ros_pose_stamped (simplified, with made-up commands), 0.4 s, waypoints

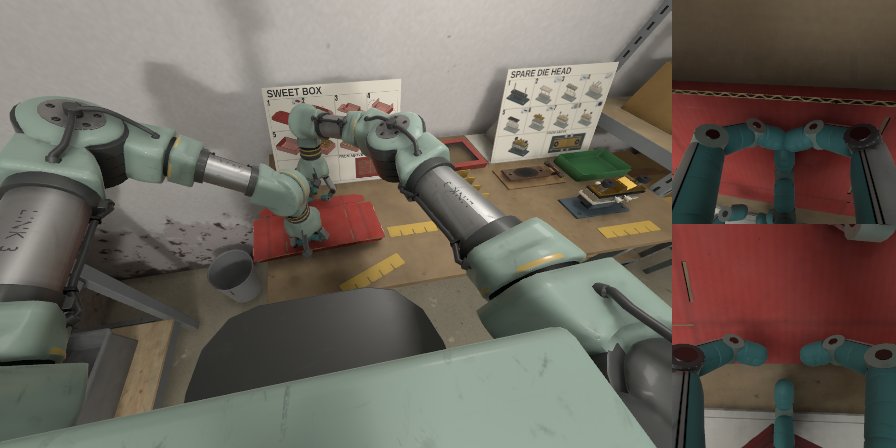R 601 -34 857, -16 -1 -99, 46 89 -8, 33, tips 0 -25 132, 21 12 133, -21 12 132. L 464 -4 842, 17 -15 -97, -51 83 -22, 0, tips 0 8 131, 7 -3 132, -6 -3 132. Base. Head -10 53. Camera 98 -11 1390, 59 -10 -80, -17 -99 0
right_pose: {position: {x: 0.6011, y: -0.0342, z: 0.8567}, orientation: {x: -0.239, y: -0.968, z: 0.022, w: 0.077}}
right_gripper: {position: 0.0325}
right_thumb: {thumb_x: 0.0000, thumb_y: -0.0246, thumb_z: 0.1324}
right_index: {index_x: 0.0210, index_y: 0.0120, index_z: 0.1329}
right_middle: {middle_x: -0.0207, middle_y: 0.0121, middle_z: 0.1322}
left_pose: {position: {x: 0.4637, y: -0.0045, z: 0.8418}, orientation: {x: -0.271, y: 0.956, z: -0.098, w: 0.059}}
left_gripper: {position: 0.0000}
left_thumb: {thumb_x: 0.0000, thumb_y: 0.0082, thumb_z: 0.1307}
left_index: {index_x: 0.0069, index_y: -0.0025, index_z: 0.1323}
left_middle: {middle_x: -0.0059, middle_y: -0.0030, middle_z: 0.1320}
base: {forward: 0.0000, left: 0.0000, turn_left: 0.000}
head: {pan: -0.172, tilt: 0.929}

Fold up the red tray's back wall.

right_pose: {position: {x: 0.6020, y: -0.0340, z: 0.8557}, orientation: {x: -0.238, y: -0.968, z: 0.021, w: 0.076}}
right_gripper: {position: 0.0326}
right_index: {index_x: 0.0210, index_y: 0.0121, index_z: 0.1328}
right_middle: {middle_x: -0.0211, middle_y: 0.0125, middle_z: 0.1323}
left_pose: {position: {x: 0.4633, y: -0.0049, z: 0.8286}, orientation: {x: -0.271, y: 0.956, z: -0.099, w: 0.057}}
left_gripper: {position: 0.0187}
left_thumb: {thumb_x: 0.0000, thumb_y: -0.0108, thumb_z: 0.1184}
left_index: {index_x: -0.0190, index_y: 0.0110, index_z: 0.1083}
left_middle: {middle_x: 0.0175, middle_y: 0.0112, middle_z: 0.1077}
base: {forward: 0.0000, left: -0.0001, turn_left: 0.000}
